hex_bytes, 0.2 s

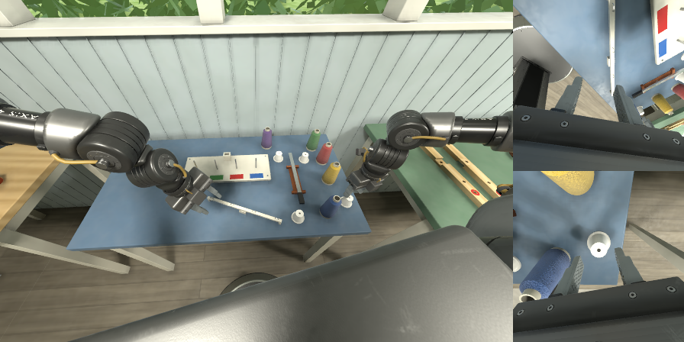R 367 557 336, 0 100 1, 95 0 30, 50. L -139 469 246, 35 93 11, 59 -31 74, 50. Base. Head -14 52. Camera 638, 0 79 62, 100 0 0

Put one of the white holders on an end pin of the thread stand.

8008008008008008008AA6F390E92977A7EDB528B3800800800800800
